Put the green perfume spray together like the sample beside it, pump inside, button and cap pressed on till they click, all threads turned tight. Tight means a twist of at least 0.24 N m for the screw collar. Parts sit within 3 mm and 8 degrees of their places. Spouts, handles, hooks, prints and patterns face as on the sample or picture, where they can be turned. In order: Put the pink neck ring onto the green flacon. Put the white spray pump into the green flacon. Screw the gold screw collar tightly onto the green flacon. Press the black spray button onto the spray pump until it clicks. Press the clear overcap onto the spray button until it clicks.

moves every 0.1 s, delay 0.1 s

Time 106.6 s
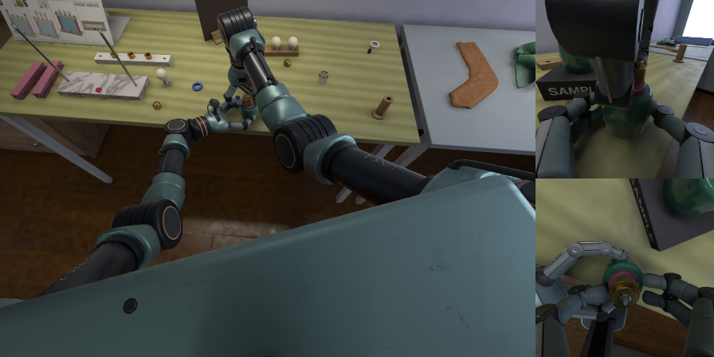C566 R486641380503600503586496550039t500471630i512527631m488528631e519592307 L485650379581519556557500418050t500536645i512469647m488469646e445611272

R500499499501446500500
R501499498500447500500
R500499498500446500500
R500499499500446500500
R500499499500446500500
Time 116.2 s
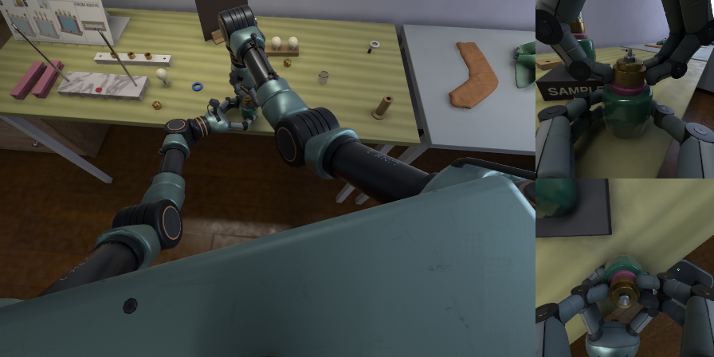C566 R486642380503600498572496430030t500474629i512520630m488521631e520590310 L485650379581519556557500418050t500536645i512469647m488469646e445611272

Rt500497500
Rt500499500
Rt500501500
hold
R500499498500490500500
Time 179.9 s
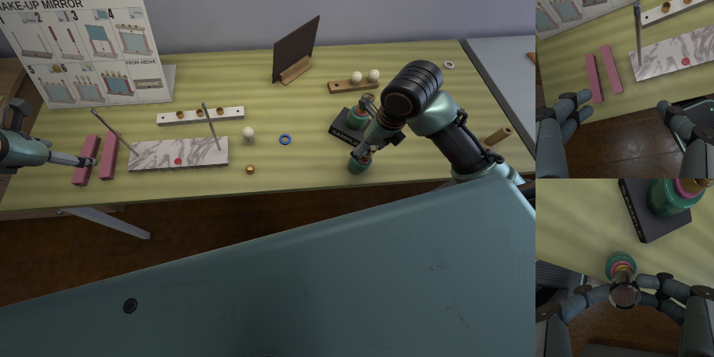C566 R569631329513599512583483553026t500477629i512520631m488520631e614602270 L393607311492590542596519478082t500550645i512451646m488451646e375591220

R500503500
R500503499
R501502499
R501500500
R502499501
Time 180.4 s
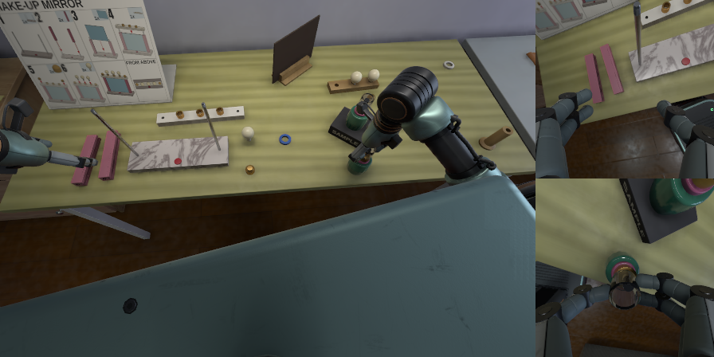C566 R569633329513599512583483553026t500477629i512520631m488520631e613603269 L393607311492590542596519478082t500550645i512451646m488451646e375591220

hold
R501500501499500501500
R501500501497500503500
R502500501495500504500
R502501500494500505500
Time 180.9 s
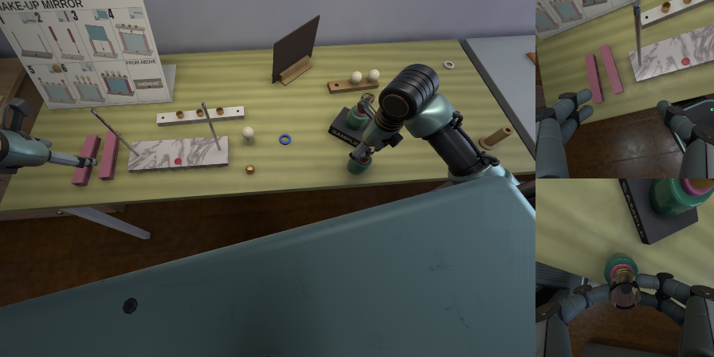C566 R569633330511599509583486553026t500477629i512520631m488520631e615601270 L393607312492590542596519478082t500550645i512451646m488451646e375591220

R502501500493500505500
R501501500494500505500
R501500500496500504500
R501500500
hold
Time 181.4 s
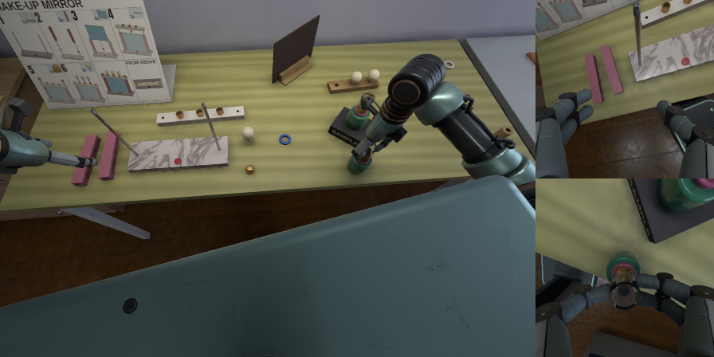C566 R569634330502600499584499554026t500477629i512520631m488520631e619596273 L393607311492590542596519478082t500550645i512451646m488451646e374591220

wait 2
Rt500514494i500486492m500487493
R500500499t500518491i500483490m500483491
R500502499t500519491
R500504499t500520490i500482489m500482490
R501506499i500482490
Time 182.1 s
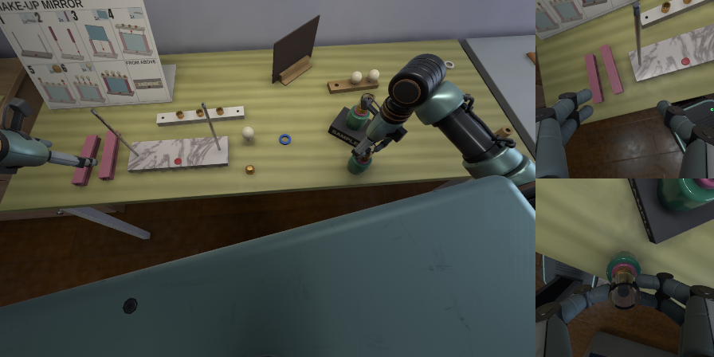C566 R569635330502600499584499554025t500477629i512520630m488520630e619596273 L393607312492590542596519478082t500550645i512451646m488451646e375591220

R501508499
R501511499
R501513499t500521489i500483493m500483492
R501514500
R501516500
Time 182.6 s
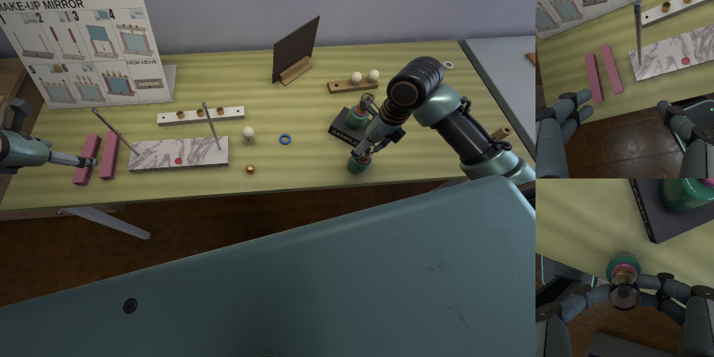C566 R569636331502600500584498554026t500477628i512520629m488520630e618598273 L393608312492590542596519478082t500550645i512451646m488451646e375591221

R502516500
R502515500
hold
hold
R503510500
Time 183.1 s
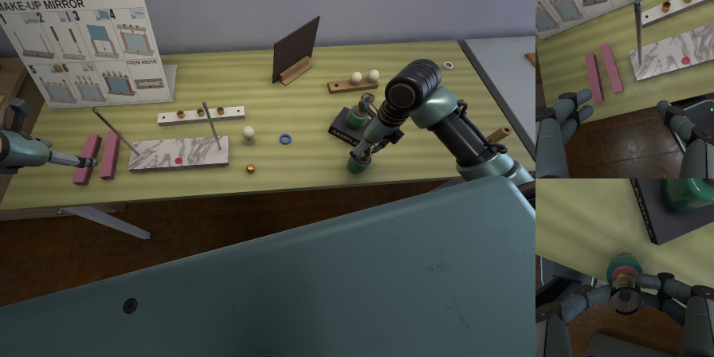C566 R569637331502600500584498555026t500478627i512521630m488521630e617599273 L393608312492590542596519478082t500550645i512451646m488451646e375591221

R503507500
R503504500
R503500500
R502498499499501500500
R501497499t500519490i500482491m500481491
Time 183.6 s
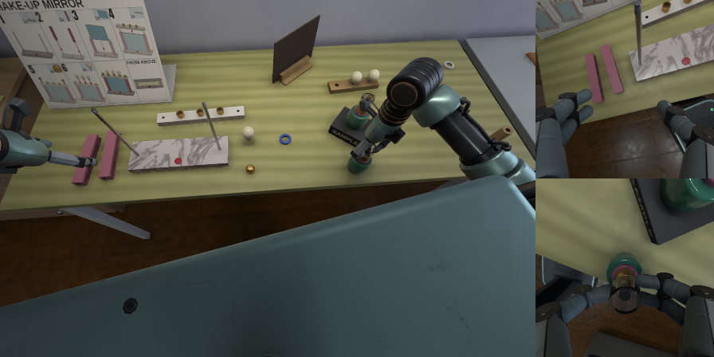C566 R569636330502600499584499554025t500478628i512520631m488521631e618597273 L393607312492590542596519478082t500550645i512451646m488451646e375591220

R501497499
hold
hold
hold
hold
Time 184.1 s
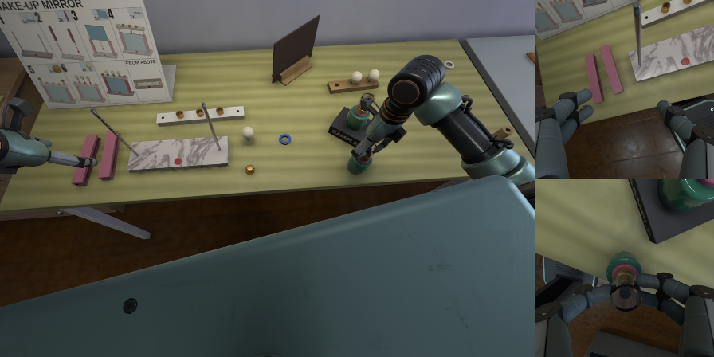C566 R569635330502600498584499554025t500478629i512520632m488521631e618597273 L393607311492590542596519478082t500550645i512451646m488451646e375591220

hold
Rt500511495i500489495m500489495
Rt500501500i500499500m500499500
Rt500499500i500501500m500501500
Rt500497500i500503500m500503500
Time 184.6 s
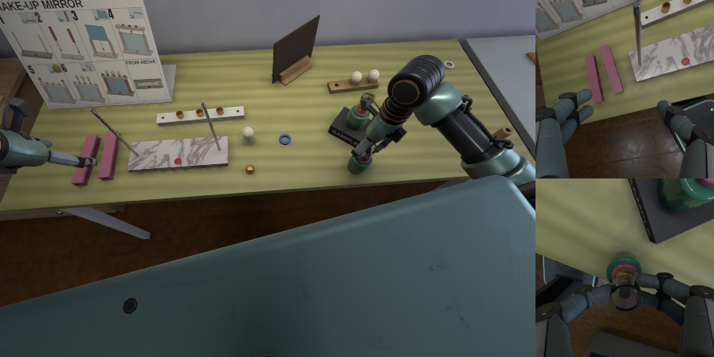C566 R569635330502600498584499554026t500477629i512521632m488521632e618597273 L393607311492590542596519478082t500550645i512451646m488451646e375591220

Rt500496500i500504500m500504500
Rt500493500i500508499m500508499
Rt500489504i500514504m500514504
Rt500490505m500511504
Ri500507503
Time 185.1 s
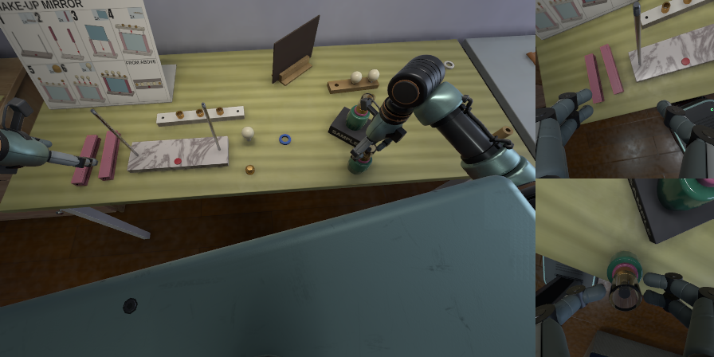C566 R569635330502600498584499554047t500468631i512532634m488532634e618597273 L393607311492590542596519478082t500550645i512451646m488451646e374591220

Ri500502501
R500494499
R500485498
R501474500
R501466503501499501500
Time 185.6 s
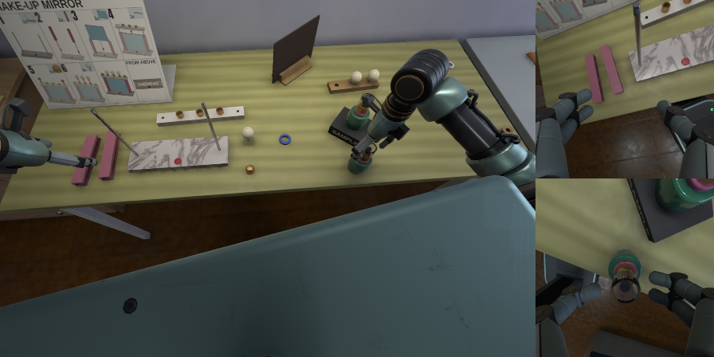C566 R569629330502600498584499554056t500463634i512536636m488536636e621592276 L393607311492590542596519478082t500550645i512451646m488451646e374591220

R502464508501496502500
R503467514501491505500
R502469519503489507500
R499470522506492506500
R494473516509499504500
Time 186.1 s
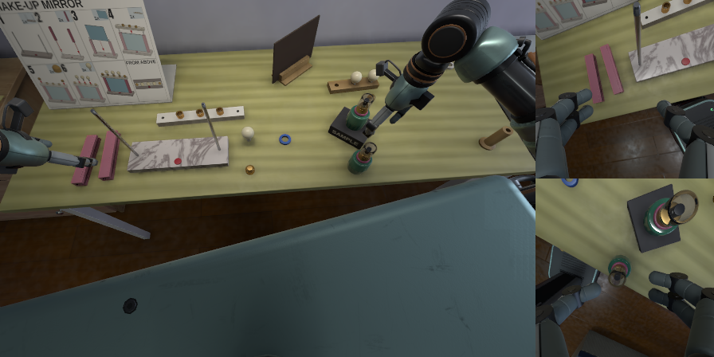C566 R570613338495600502577503564056t500463634i512536636m488536636e627578281 L393607311492590542596519478082t500550645i512451646m488451646e374591220

R489479506510505502500
R486485495510509500500
R485491487509509499500
R487498485508507499500
R490507486505504500500
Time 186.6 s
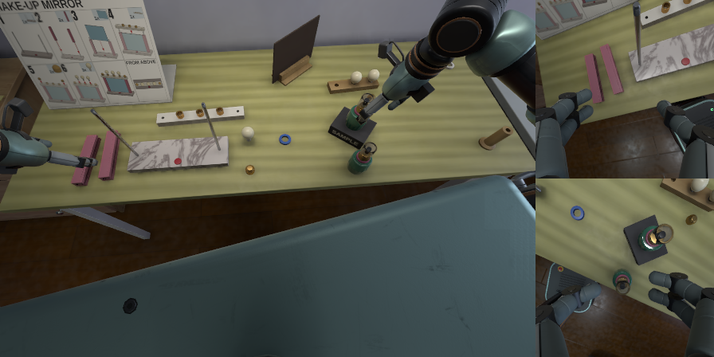C566 R563605338495598521584492554056t500463634i512536636m488536636e629571283 L393607311492590542596519478082t500550645i512451646m488451646e375591220

R493509489
R497505495
hold
R501499499501500500500
hold
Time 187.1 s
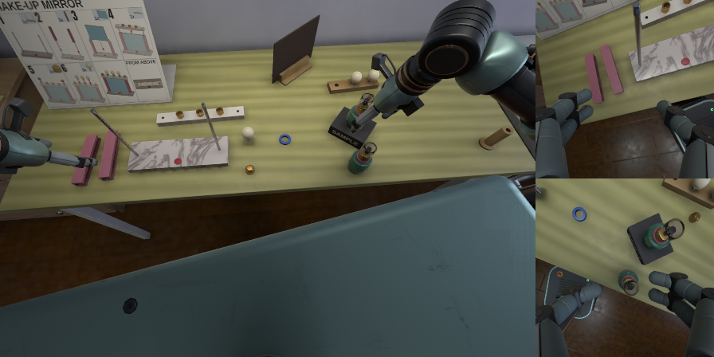C566 R561608335495597523584492553056t500463634i512536636m488536636e628574281 L393607311492590542596519478082t500550645i512451646m488451646e375591220

R500499498500500500500
hold
hold
hold
hold
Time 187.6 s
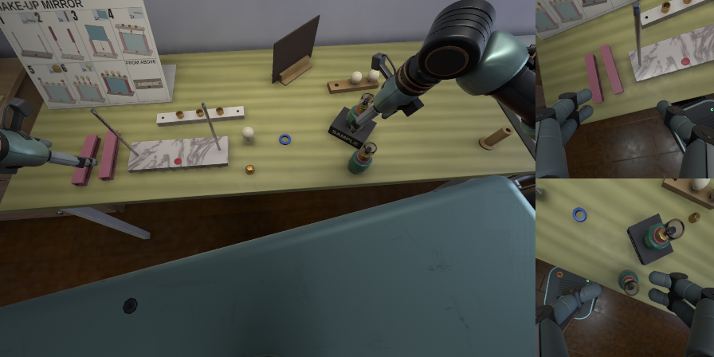C566 R561608335495597523585491553056t500463634i512536636m488536636e628573281 L393607311492590542596519478082t500550645i512451646m488451646e375591220

hold
hold
hold
hold
hold
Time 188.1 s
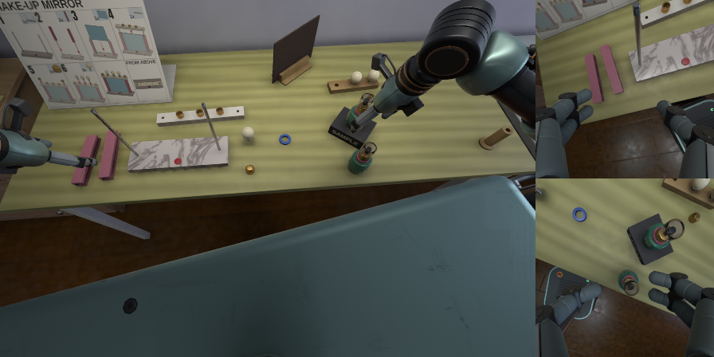C566 R561608335495597523585491553056t500463634i512536636m488536636e628573281 L393607311492590542596519478082t500550645i512451646m488451646e374591220

hold
hold
hold
hold
hold
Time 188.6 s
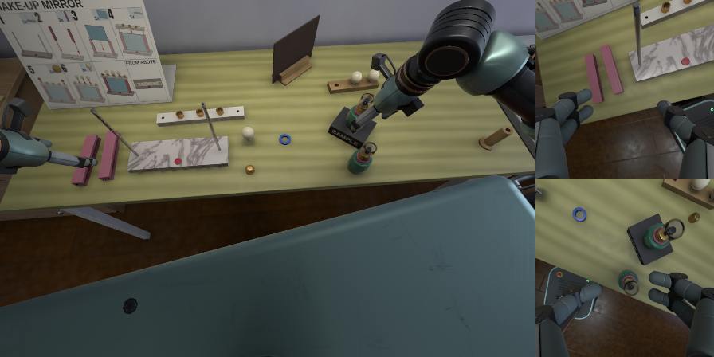C566 R561608335495597523585491553056t500463634i512536636m488536636e628573281 L393607311492590542596519478082t500550645i512451646m488451646e374591220

done
